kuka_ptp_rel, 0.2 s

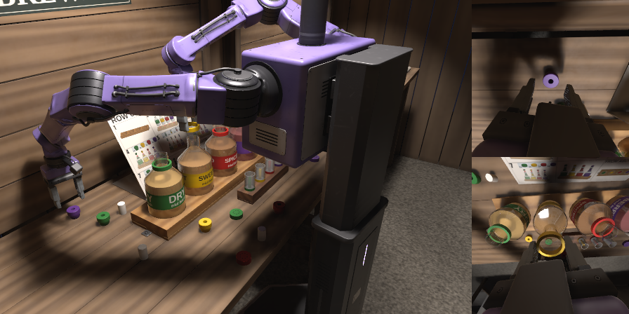R joints 122 -8 67 86 -24 -84 87, 374 126 265, -10 -2 -100, 27 -96 0, 54. L joints 98 47 41 61 -43 -67 19, 571 456 69, -1 0 -100, -5 -100 0, 60. Torso joints 745. Base. Camera -410 757 671, 61 -64 -46, -73 -68 -1

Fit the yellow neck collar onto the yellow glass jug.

R: PTP_REL {A1 -0.08, A2 -0.10, A3 -0.04, A4 -0.15, A5 0.01, A6 -0.01, A7 -0.05}
R: GRIP(44.0)
L: PTP_REL {A1 -0.04, A2 -0.01, A3 -0.03, A4 -0.11, A5 0.10, A6 -0.03, A7 -0.12}
